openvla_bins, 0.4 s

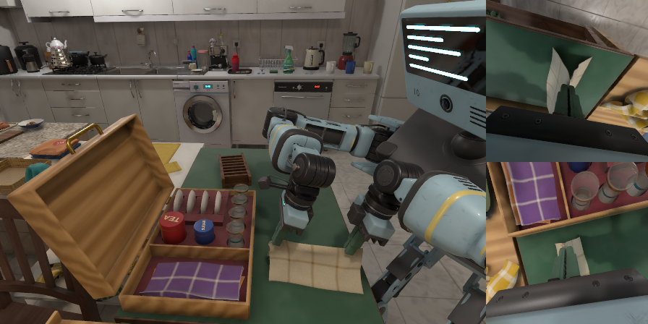R 85 192 673, -31 83 46, 7 -46 88, 2. L 256 206 648, -29 83 48, -8 47 -88, 2. Base. Camera 1386, -1 -89 -46

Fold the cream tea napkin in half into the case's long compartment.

127 96 105 128 128 127 0 126 95 108 128 128 128 0 128 128 128
